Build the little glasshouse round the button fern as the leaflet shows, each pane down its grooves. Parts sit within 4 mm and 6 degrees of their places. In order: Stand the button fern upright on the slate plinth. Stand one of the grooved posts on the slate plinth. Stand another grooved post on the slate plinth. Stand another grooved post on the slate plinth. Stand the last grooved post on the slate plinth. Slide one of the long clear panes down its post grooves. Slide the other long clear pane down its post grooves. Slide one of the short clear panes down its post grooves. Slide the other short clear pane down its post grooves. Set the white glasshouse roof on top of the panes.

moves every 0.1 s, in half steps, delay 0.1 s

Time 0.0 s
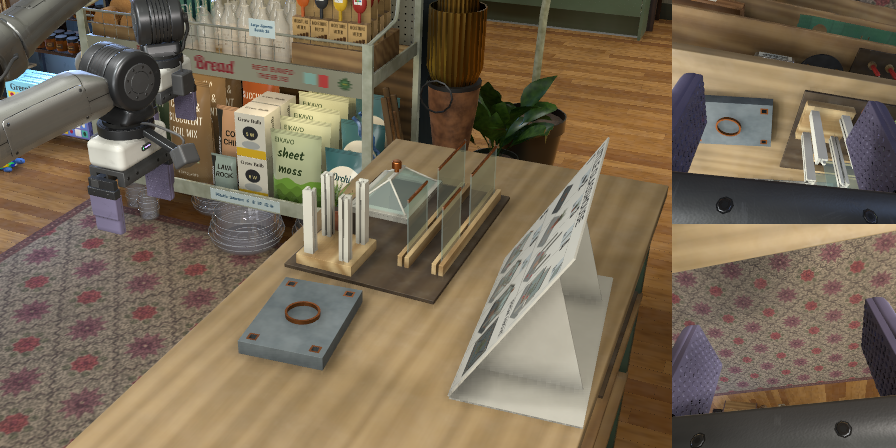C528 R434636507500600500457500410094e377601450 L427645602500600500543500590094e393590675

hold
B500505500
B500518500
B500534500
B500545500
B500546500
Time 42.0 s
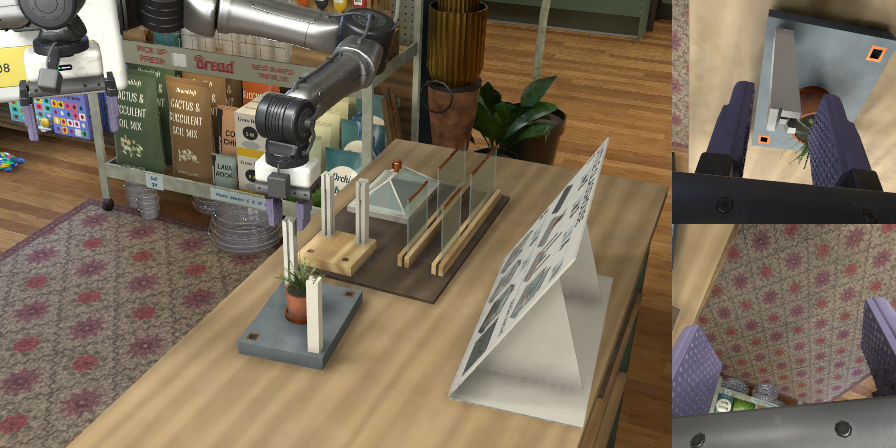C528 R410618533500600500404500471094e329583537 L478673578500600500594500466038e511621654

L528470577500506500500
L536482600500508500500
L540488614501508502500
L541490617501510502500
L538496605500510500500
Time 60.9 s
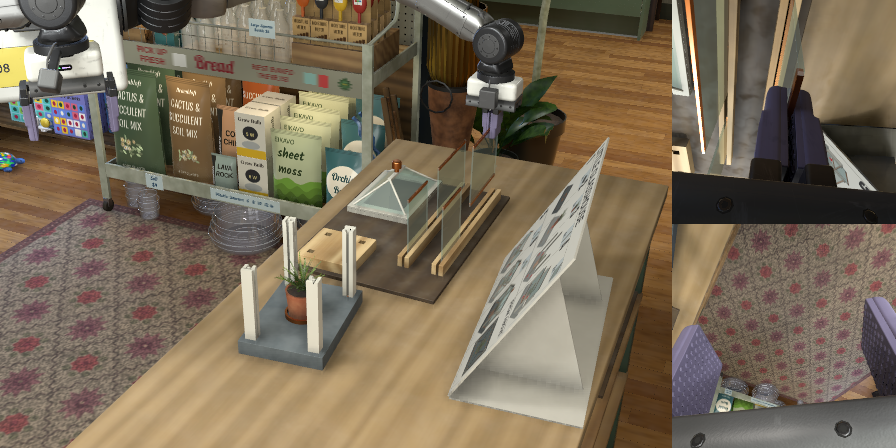C528 R410618533500600500404500471094e329583537 L571664652501600500590500456002e505594697

L432422442498496501500
L415450427
L409474419501496502500
L409488408501496502500e508512488
L415492401499496503500
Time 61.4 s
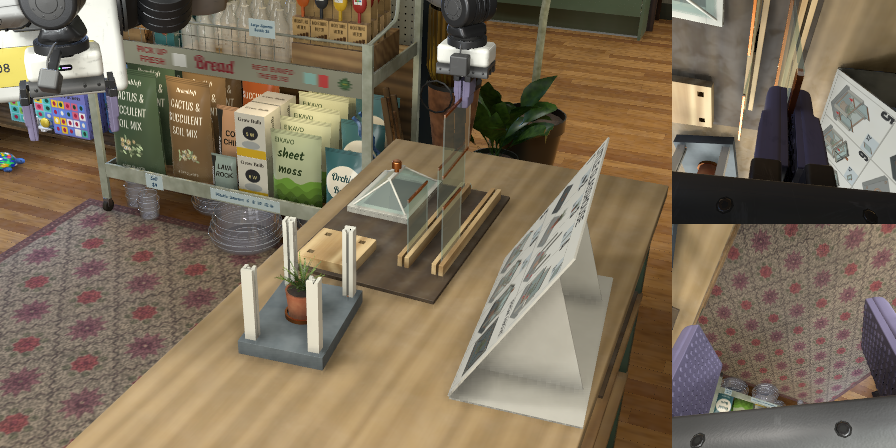C528 R410618533500600500404500471094e329583537 L552649635501600501591499459002e503591700

L423492396
L429492393501498502500
L433490389500496500500
L437490388498496501500
L439490387498496501500
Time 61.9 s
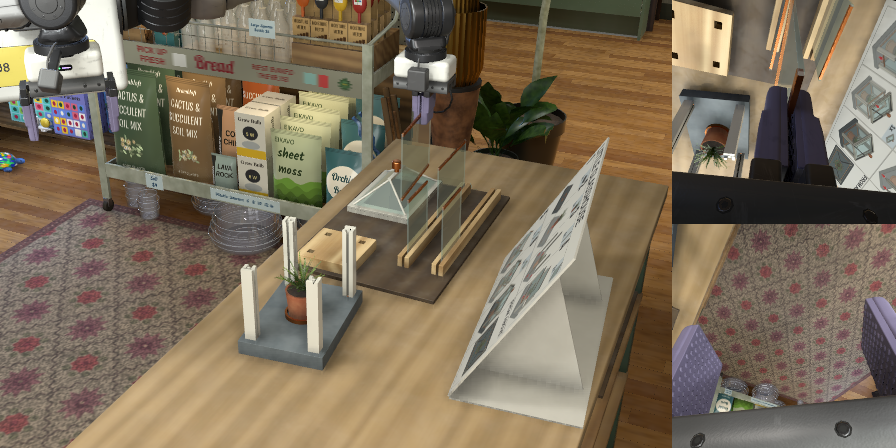C528 R410618533500600500404500471094e329583537 L530646605501600500593499463002e510601684

L437490388
L436490390500496500500
L432490392
L429490395500496500500
L427492399e491528391
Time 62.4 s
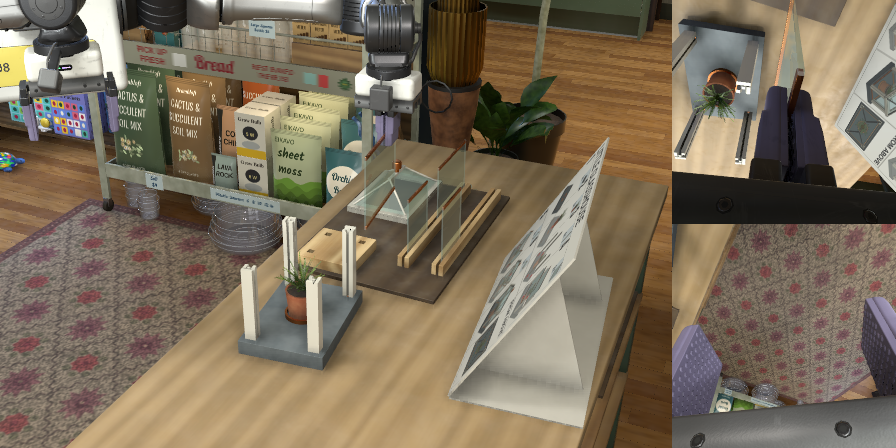C528 R410618533500600500404500471094e329583537 L515644578501600500594499465002e512614655

L430500408498498501500e486520401
L440510419e483518414
L459522444500498500500
L476526469
L491520489
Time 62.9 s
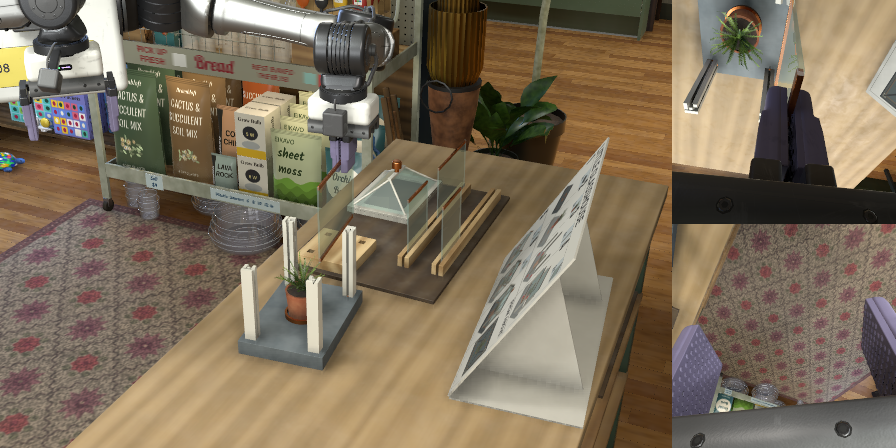C528 R410618533500600500404500471094e329583537 L499647558501600500595499467002e509619637

hold
hold
hold
L502508504499502503500
L502516506
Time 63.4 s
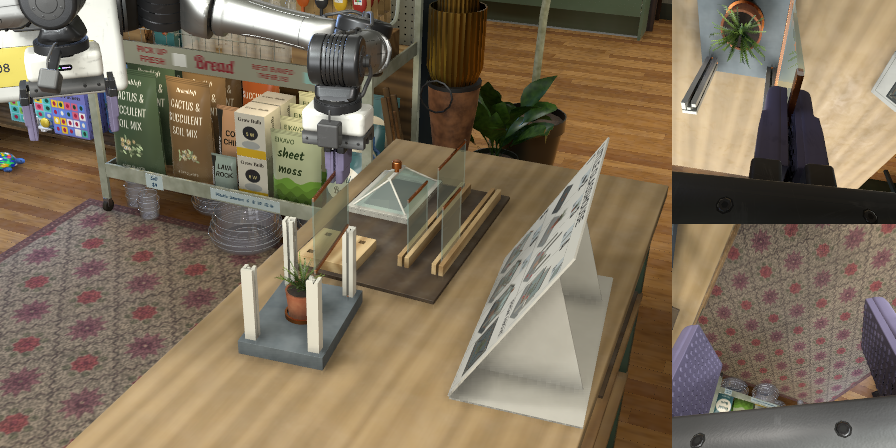C528 R410618533500600500404500471094e329583537 L499648557500600500594500467002e509620637

L502522504
L500520500
L500512500
L500504500
hold
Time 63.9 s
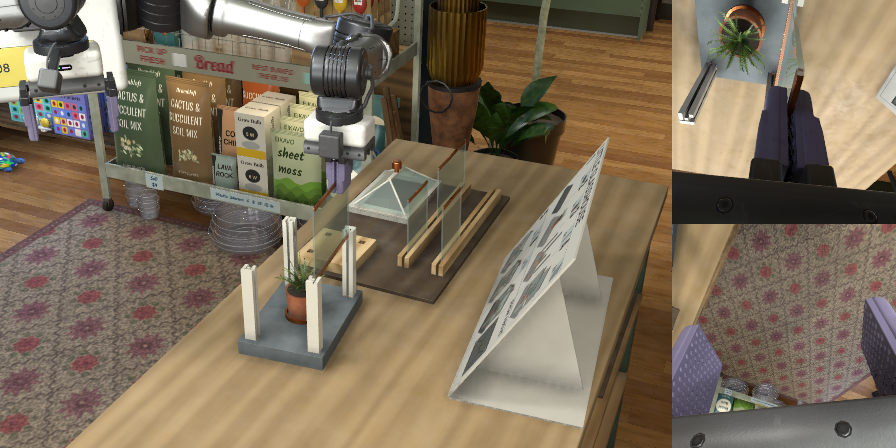C528 R410618533500600500404500471094e329583537 L499652558500600500594500467002e509621638

L500500500
L500502500
L500518500
L500538500
L499556498500498500500
L499566498
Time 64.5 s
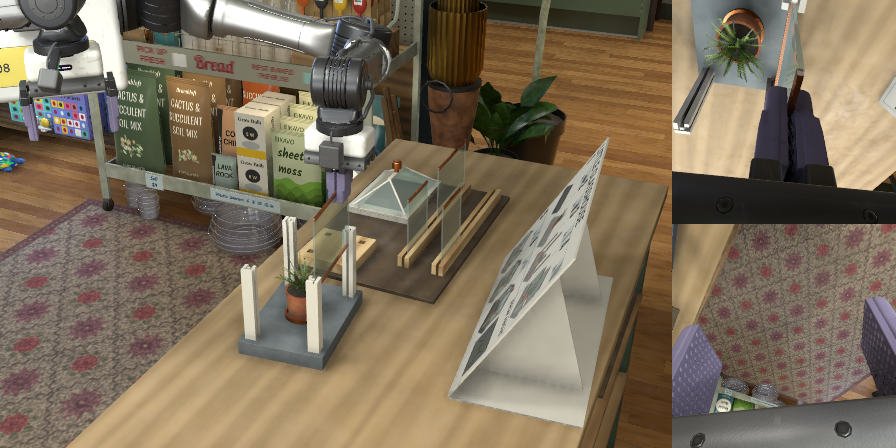C528 R410618533500600500404500471094e329583537 L499661558500600500595500467002e508624639

L500572500
L501572502
L500564500
L500552500
L502540499
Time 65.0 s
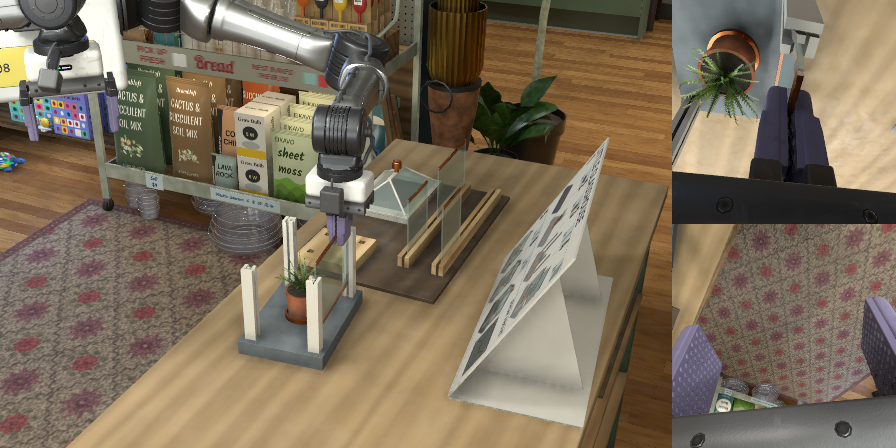C528 R410618533500600500404500471094e329583537 L499677558500600500595500467002e507630639

L500530500
L500514500
L500504500
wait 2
L500502500500500500522
hold
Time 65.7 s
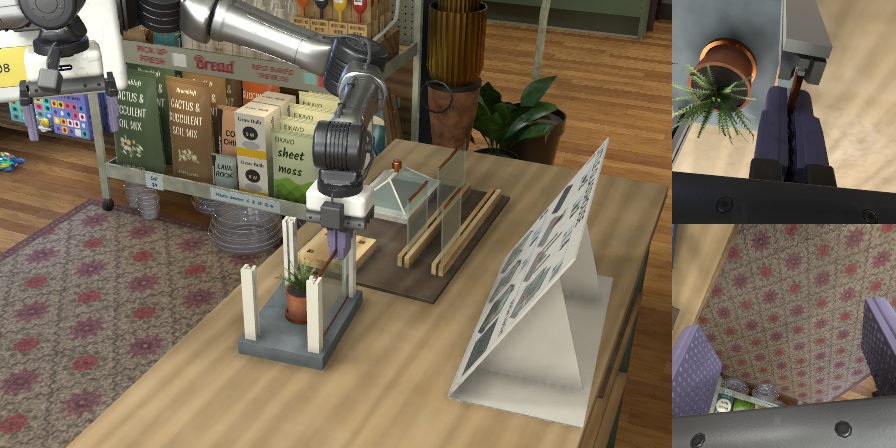C528 R410618533500600500404500471094e329583537 L499681558499600500595501468002e506632639

hold
hold
hold
hold
L500488500
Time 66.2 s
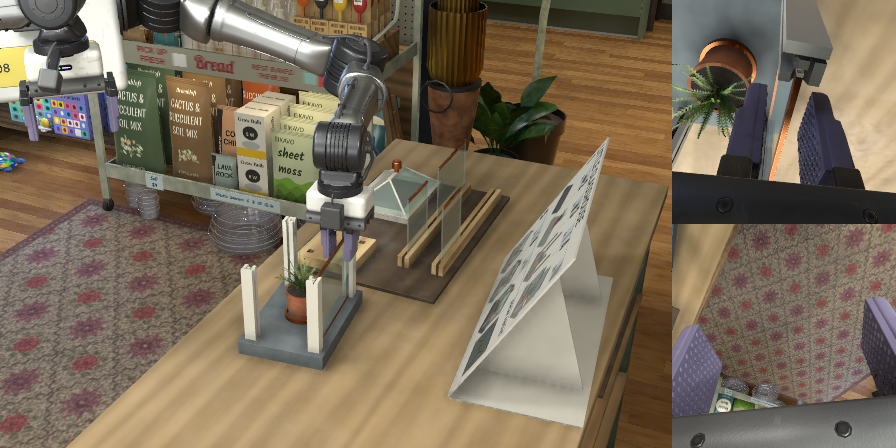C528 R410618533500600500404500471094e329583537 L499681558499600500595500467024e506632639

L500466500
L506450508
L515446524
L529456553500502500508
L549472584
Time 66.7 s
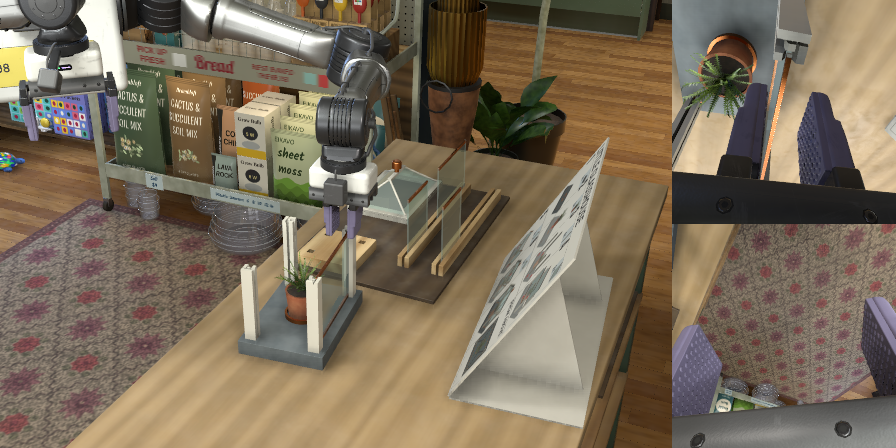C528 R410618533500600500404500471094e329583537 L503669565500600500594500467024e509626645

L560488605502504499500
L566496615
L567500617500504500500
L567502617500506500500
L566502615500506500500
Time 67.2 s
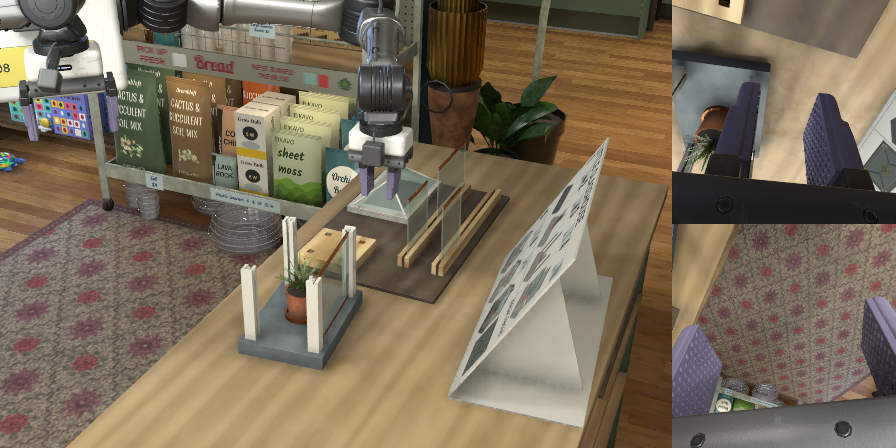C528 R410618533500600500404500471094e329583537 L519669593500600500593500463032e512611674

L567502617500504500500
L567500617500504500500
L567500617500504500500e476434567
L567502617500504500500e475446558
L567502617500504500500e474454552
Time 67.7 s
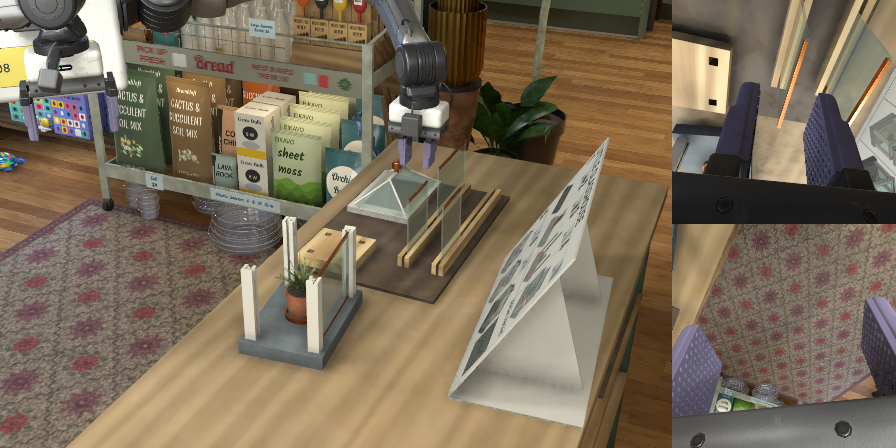C528 R410618533500600500404500471094e329583537 L537669624500600500591500459032e506593694

L567502617502504499500
L567502617502504499500
L565506612500504500500
L560512605500504500500
L546522583
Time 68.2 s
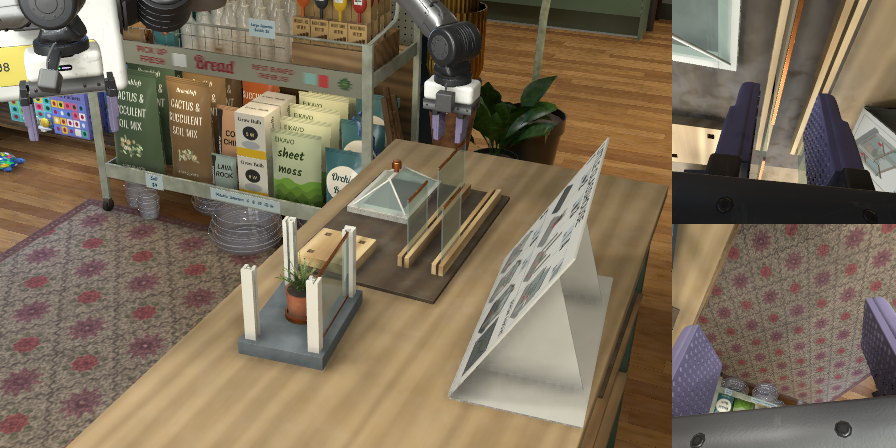C528 R410618533500600500404500471094e329583537 L556671656500600500590500456032e501586702

L529532553
L515530524
L505516507
hold
hold
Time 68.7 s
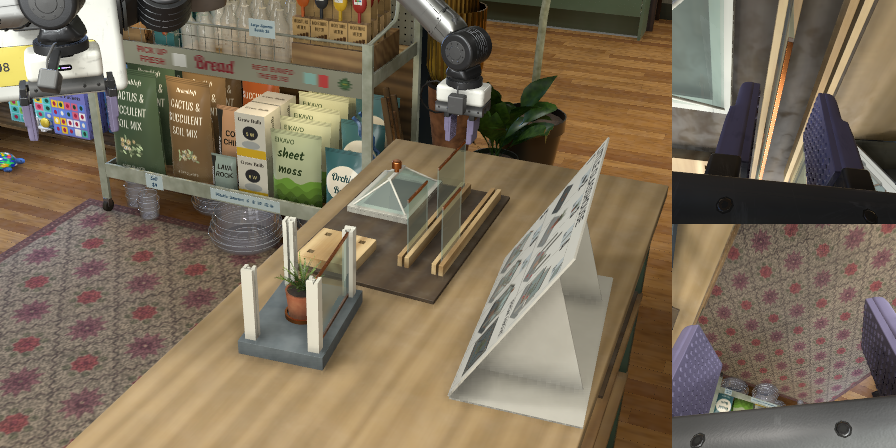C528 R410618533500600500404500471094e329583537 L559676661500600500590500456032e502587702

hold
hold
L498518501499502498500
L497538499499502498468
L497544499
L499534498
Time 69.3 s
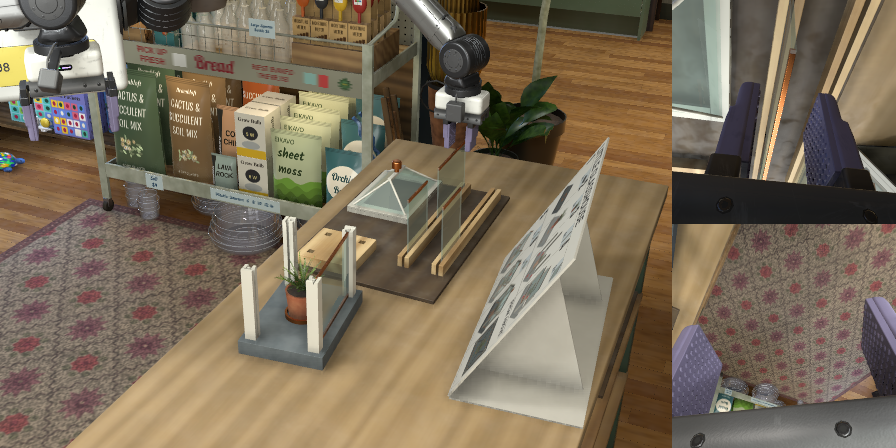C528 R410618533500600500404500471094e329583537 L558682661501600500589499455032e503590700

L501518502
L500508500
hold
hold
hold
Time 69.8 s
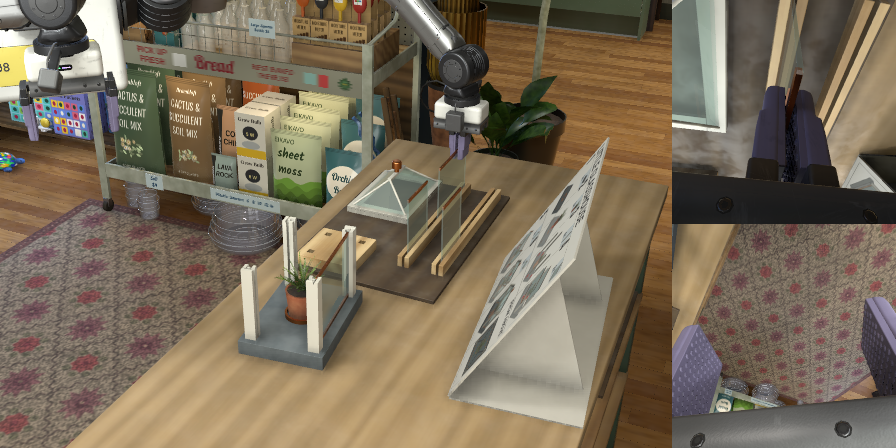C528 R410618533500600500404500471094e329583537 L558685661501600500589499455002e504591699

hold
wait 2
L500478500
L497456499
L487442490
L469440478
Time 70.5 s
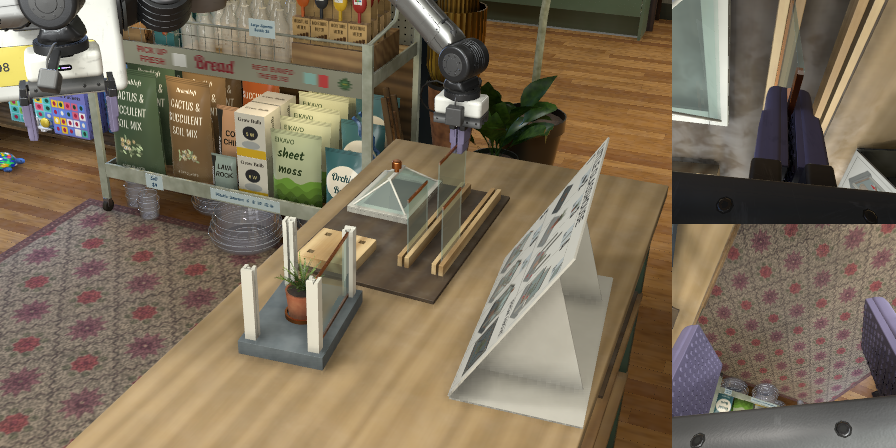C528 R410618533500600500404500471094e329583537 L558679661501600500589499455002e502587702

L441444458501498502500
L415452438
L403462424501496502500
L400468419499496503500
L404470412499496503500e504502494
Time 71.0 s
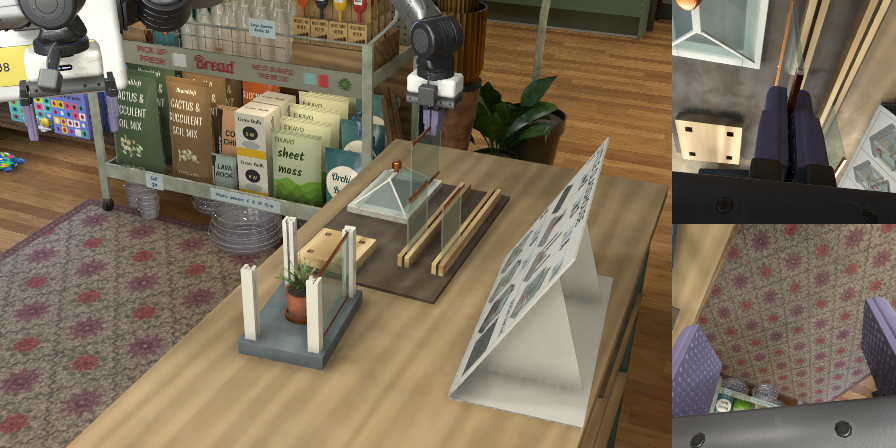C528 R410618533500600500404500471094e329583537 L539666646501600501590500457002e498579705

L410470406498496501500
L416470399498496501500
L421470395501496502500
L426470392501496502500
L428470392498496501500
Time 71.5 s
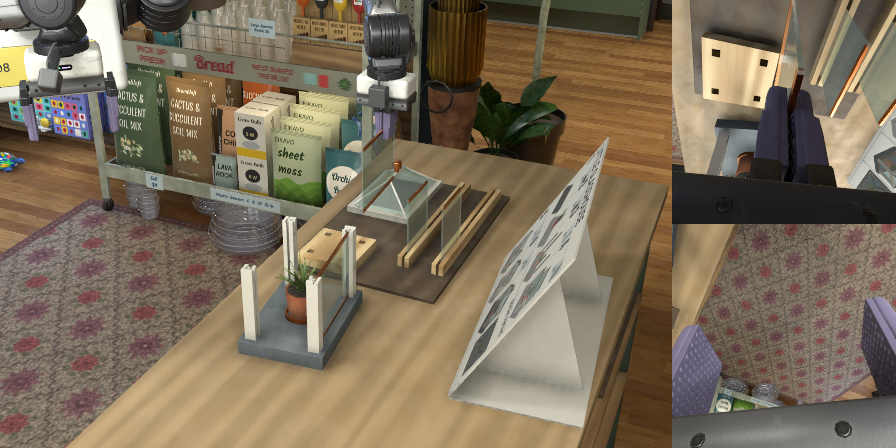C528 R410618533500600500404500471094e329583537 L516657621500600501592500460002e505587695

L428470392498496501500
L428470392501496502500
L426472392501496502500
L422470394498496501500e513600373
L419470397500496500500e502584367
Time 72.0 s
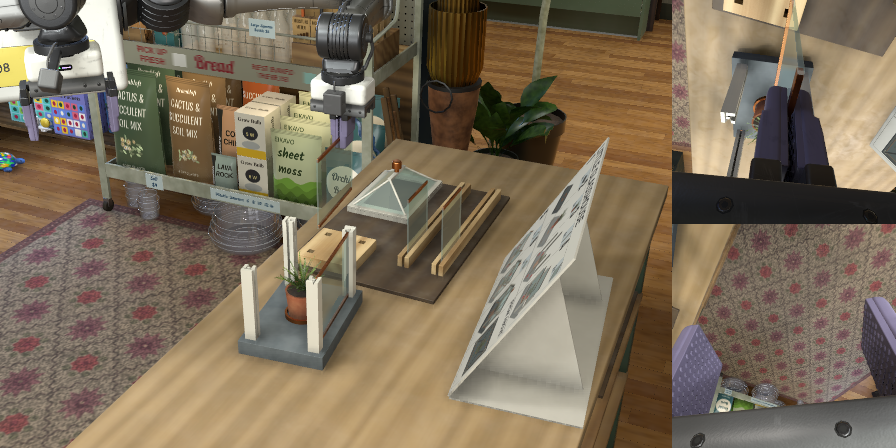C528 R410618533500600500404500471094e329583537 L496649592500600501593500464002e512614668

L419472402500496500500e492556362
L422482409500496500500e487522377
L432492422e486496401
L453510446e491484437
L471522469
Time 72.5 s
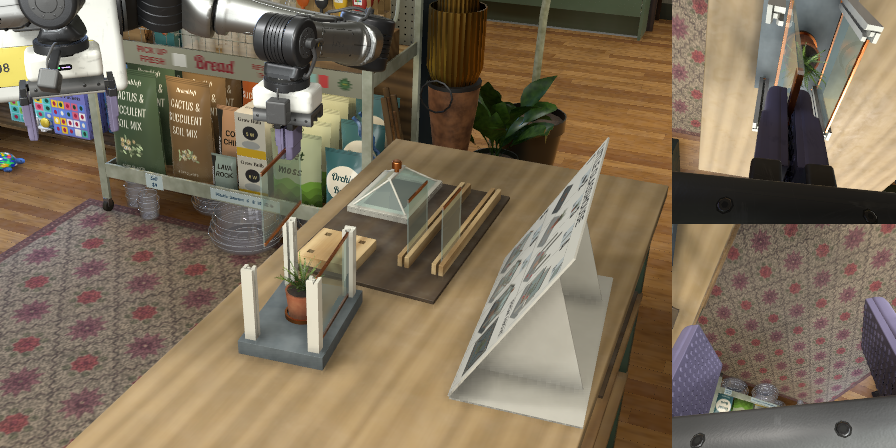C528 R410618533500600500404500471094e329583537 L476645568500600501594500467002e509619639

L488518488
L496508495
hold
hold
L502508504
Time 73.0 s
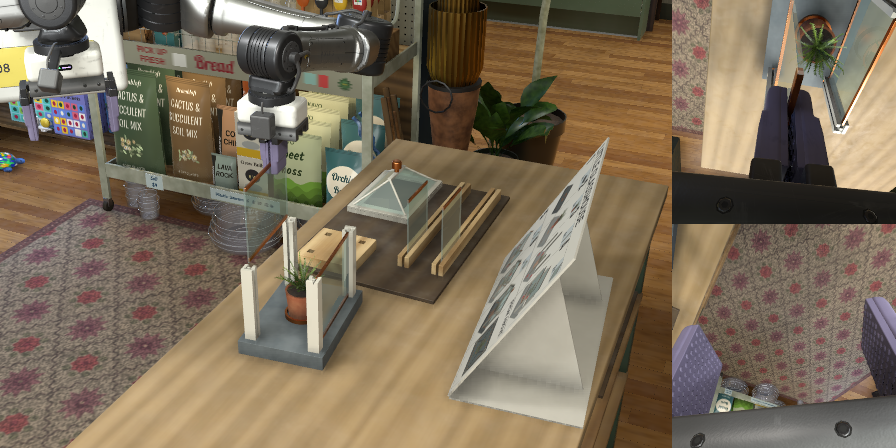C528 R410618533500600500404500471094e329583537 L474648566500600500594500467002e509620637

L503516503
L503522503
L501520502
L500512500
hold
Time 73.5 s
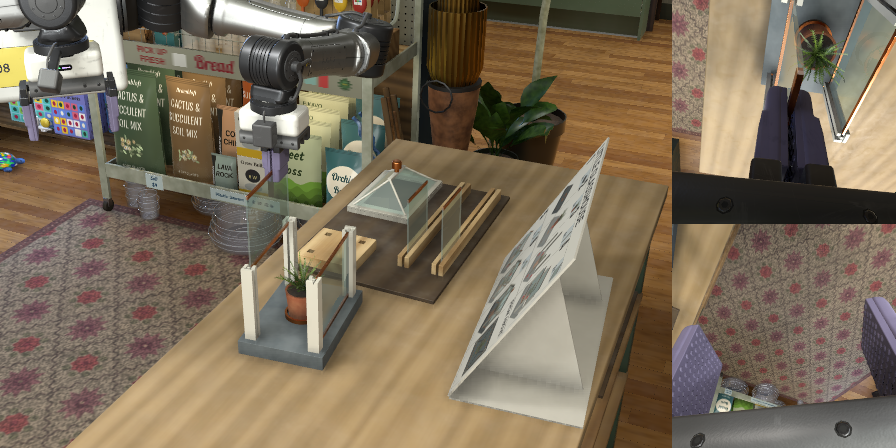C528 R410618533500600500404500471094e329583537 L475652566500600500594500467002e509621639

hold
hold
L500518500
L500538500498498501500
L500558500
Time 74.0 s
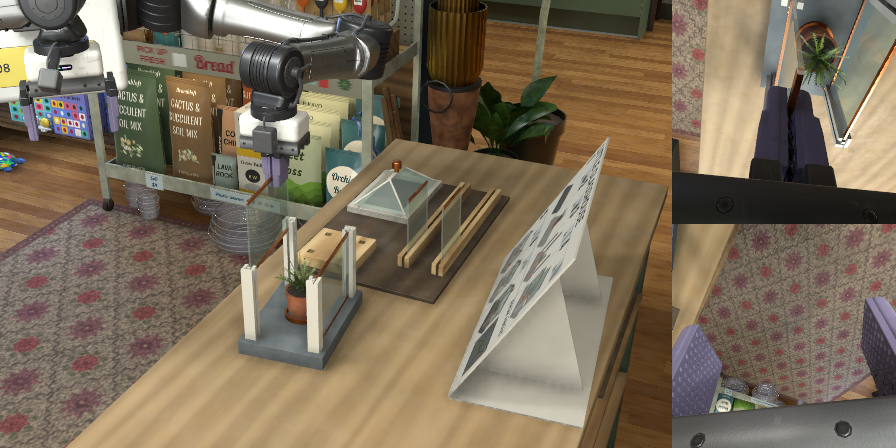C528 R410618533500600500404500471094e329583537 L475656566500600500595500467002e509623640

L500566500
L499572498
L500570500
L500564500
L500554500
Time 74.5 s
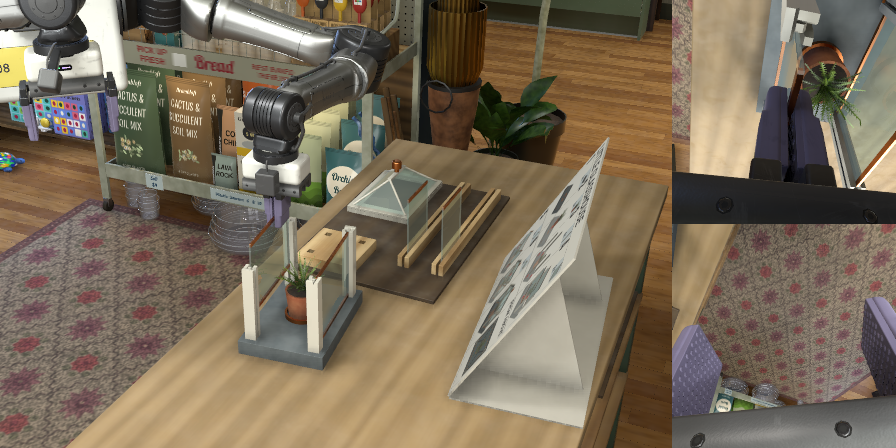C528 R410618533500600500404500471094e329583537 L475674566500600500595500468002e508629641

L500540500
L500528500
L500514500
hold
L500502500
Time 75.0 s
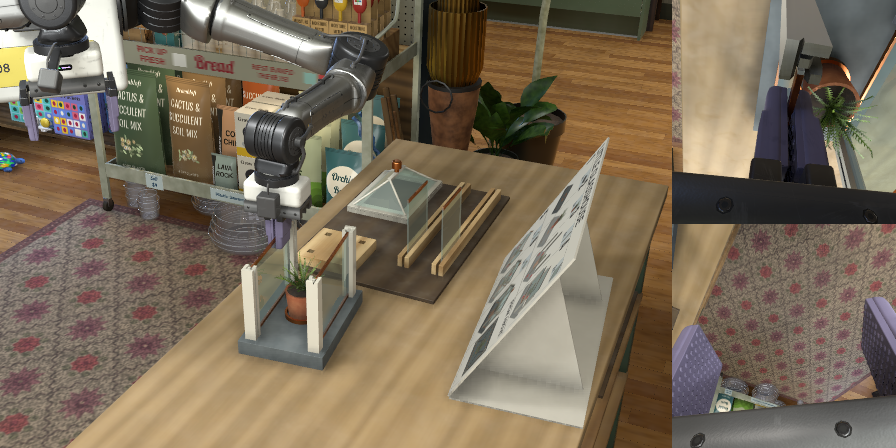C528 R410618533500600500404500471094e329583537 L475681566500600500595500468002e507631641

hold
L500502500500500500522
hold
hold
hold
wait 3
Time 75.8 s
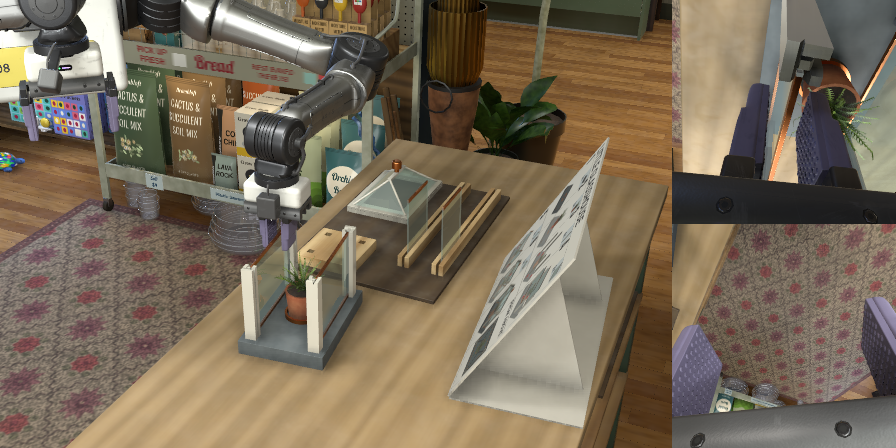C528 R410618533500600500404500471094e329583537 L475681566500600500595500468024e507632641

hold
L500498500
L500480500
L501460502
L509448505
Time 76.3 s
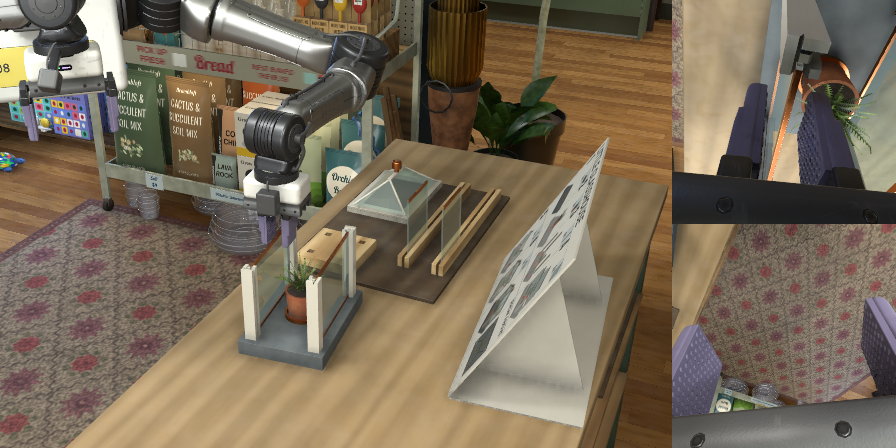C528 R410618533500600500404500471094e329583537 L475677566500600500595500468024e507630642

L521448515500502500508
L546460537
L570478557500504500500
L586494570500506500500
L592500574500506500500
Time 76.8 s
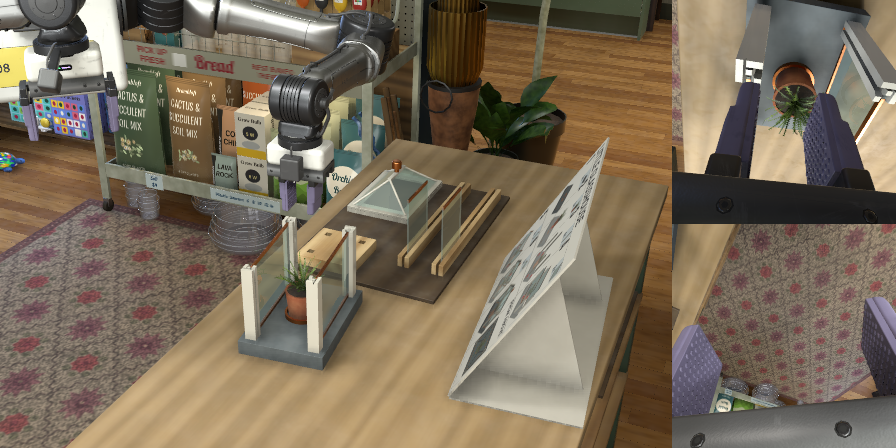C528 R410618533500600500404500471094e329583537 L488668577500600500594500465032e511621656

L595502575500506500500
L596504577500506500500
L596504577500506500500
L596502577501506497500
L595502575501506497500
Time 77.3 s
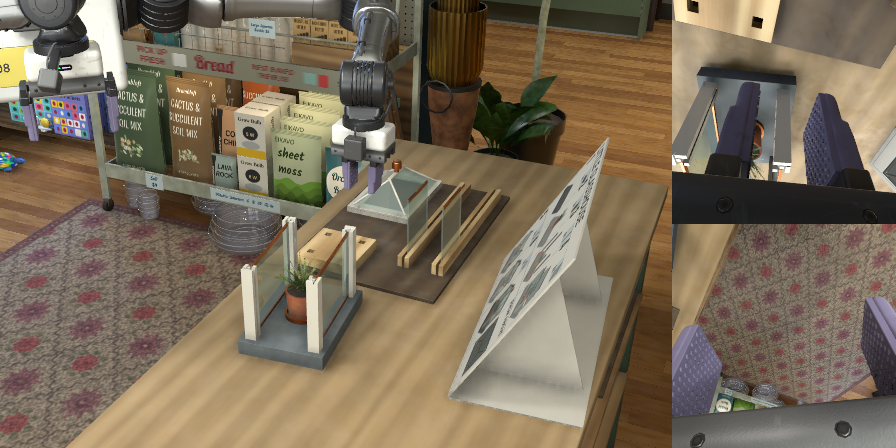C528 R410618533500600500404500471094e329583537 L514669597500600500591500459032e511608678

L592504574500506500500
L585510566500506500500
L572518556
L546530537500502500500
L524532520
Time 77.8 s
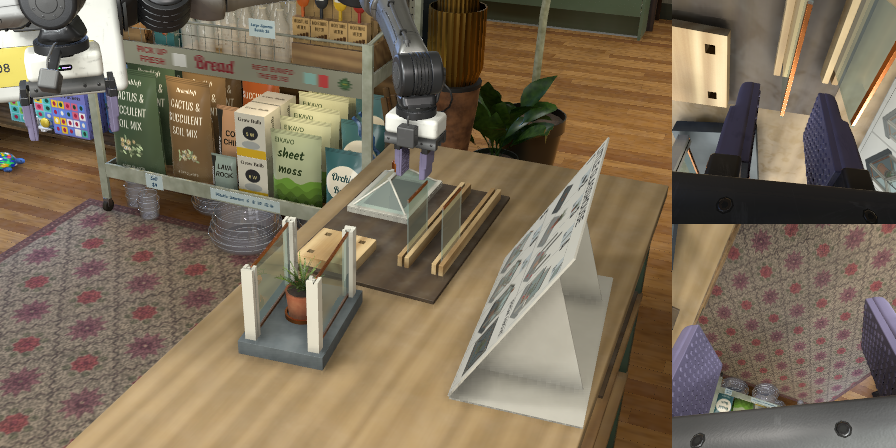C528 R410618533500600500404500471094e329583537 L535674614500600500590500455032e509600687

L507522506
hold
hold
L500500500
L502504499
L502520499
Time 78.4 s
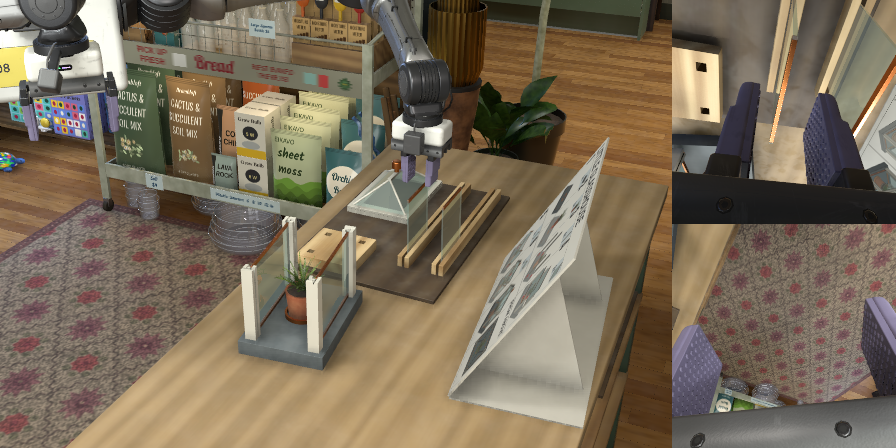C528 R410618533500600500404500471094e329583537 L535676614500600500590500455032e509601686

L501536497500500500468
L499540498
L500534500
L500522500
hold
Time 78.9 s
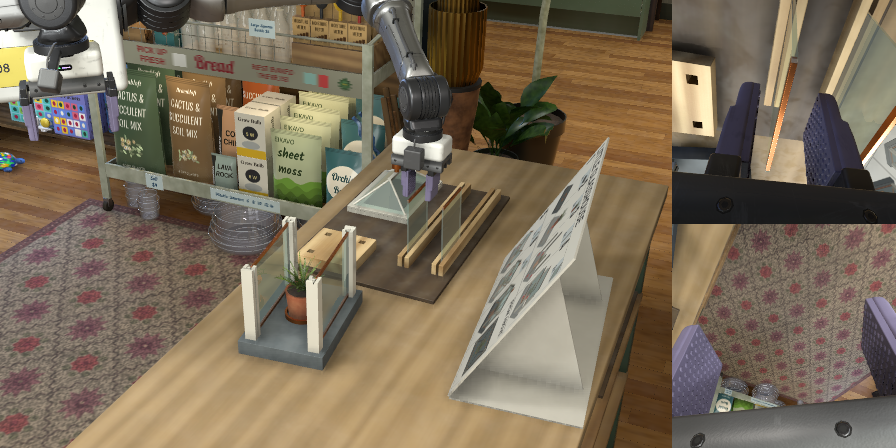C528 R410618533500600500404500471094e329583537 L535685614500600500590500455024e510604684

hold
hold
hold
hold
hold
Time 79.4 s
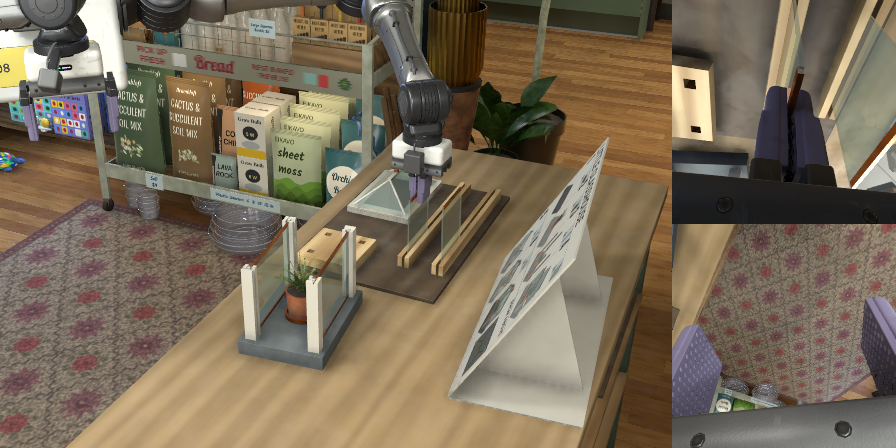C528 R410618533500600500404500471094e329583537 L535685614500600500590500455002e510604684

hold
L500478500
L500454500
L499432498502504499500
L494422492500510500500
L480406474500522500500
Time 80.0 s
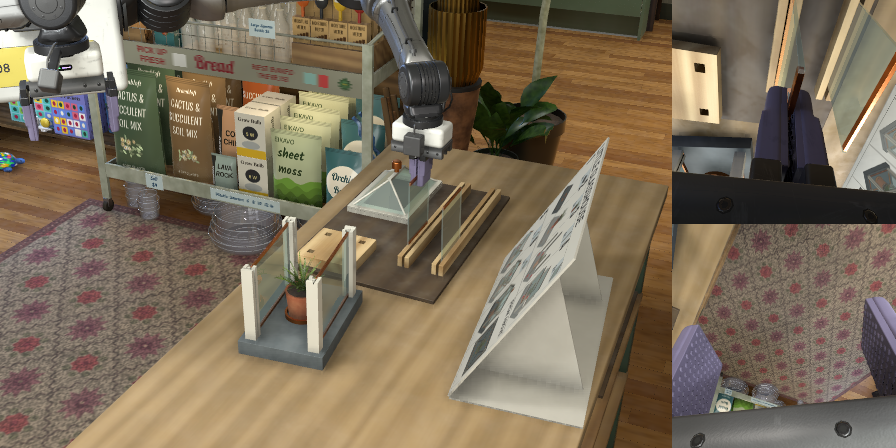C528 R410618533500600500404500471094e329583537 L534669612500600500587500451002e509600687

L464402452500536500500
L446420425500546500500
L432446407500552500500
L420462399500552500500e517554417
L414468400500552500500e512548406
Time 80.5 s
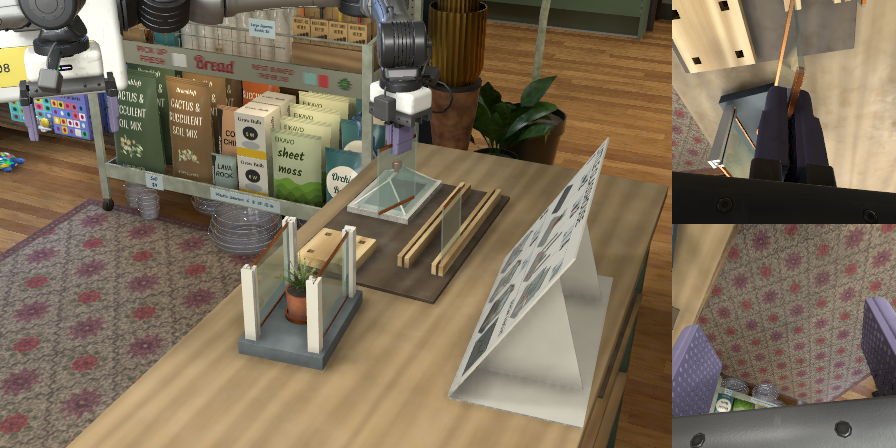C528 R410618533500600500404500471094e329583537 L518652591501600500558499419002e512608675

L411468403500552500500e507540404
L406470407500552500500
L406470407500552500500
L410470406500552500500
L418468400501552502500
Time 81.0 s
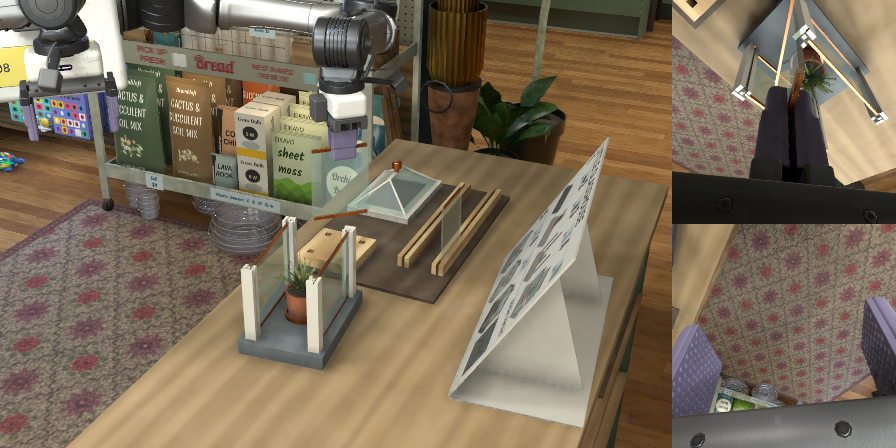C528 R410618533500600500404500471094e329583537 L496644568501600500518500402002e511617647

L425470395501552502500e473492381
L437472388498550501500e469466387
L452478386497548499500e461464388
L464504400498538501500
L473530422500528500500
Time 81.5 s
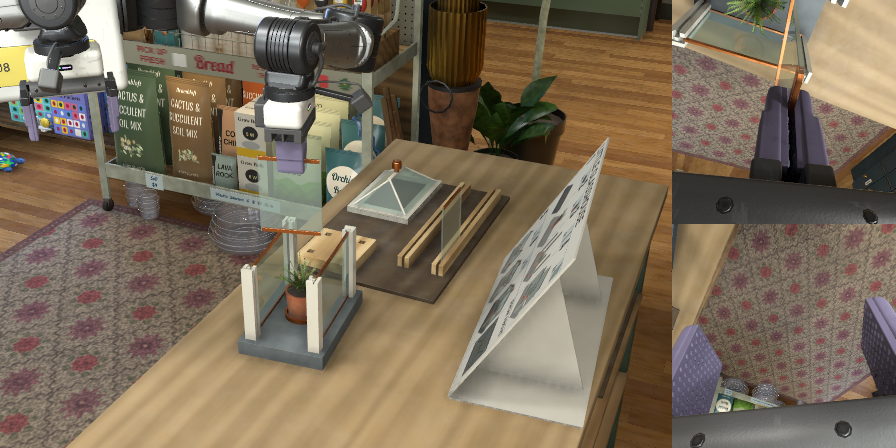C528 R410618533500600500404500471094e329583537 L479640538500600500473500404002e502613617

L485546454500516500500
L493546479497508499500
L500532496
hold
hold
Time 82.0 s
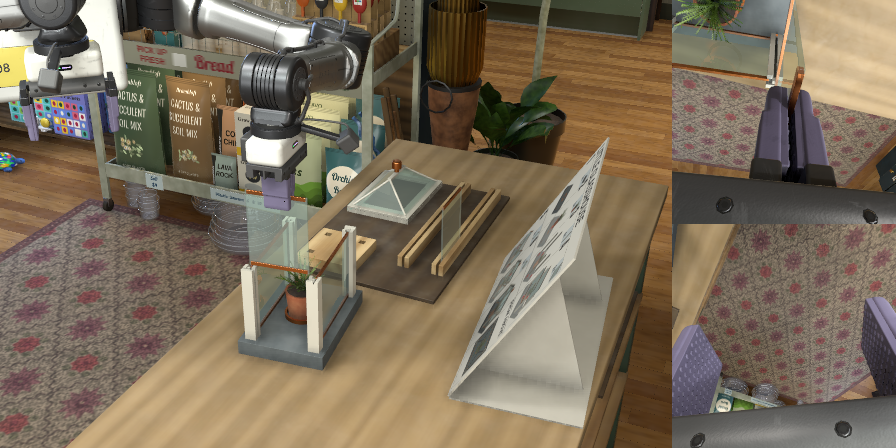C528 R410618533500600500404500471094e329583537 L478648534500600499467499406002e498617612

hold
L503510501503498501500
L504518500
L503522501
L500520500
